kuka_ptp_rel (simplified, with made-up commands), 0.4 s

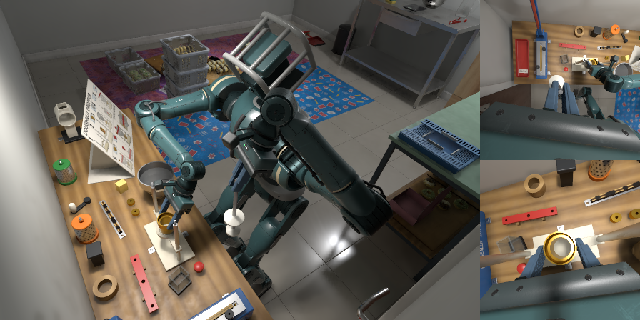R joints 89 9 -97 108 -123 88 101, 438 41 922, 50 1 -86, 0 -100 -1, 58. L joints 145 61 -90 105 -60 112 41, 345 282 1279, 33 -8 -94, -19 -98 1, 9. Torso joints 371. Base. Camera 630 653 1790, -45 -58 -68, -83 55 8

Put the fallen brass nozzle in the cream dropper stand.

R: PTP_REL {A1 -1.01, A2 0.01, A3 -0.98, A4 -0.21, A5 -1.31, A6 -0.70, A7 0.36}
R: GRIP(48.3)
L: GRIP(0.2)
